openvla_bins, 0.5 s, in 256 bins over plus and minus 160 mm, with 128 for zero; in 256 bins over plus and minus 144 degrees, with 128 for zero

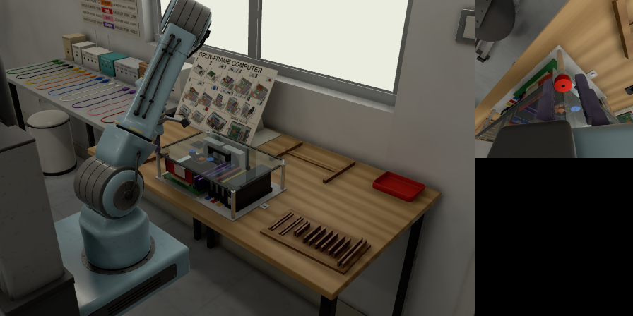R -246 -31 1415, 0 89 46, -26 -45 86, 28. Base. Camera 742, 0 -89 -46

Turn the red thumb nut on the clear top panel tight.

124 128 129 128 150 139 68 128 128 128
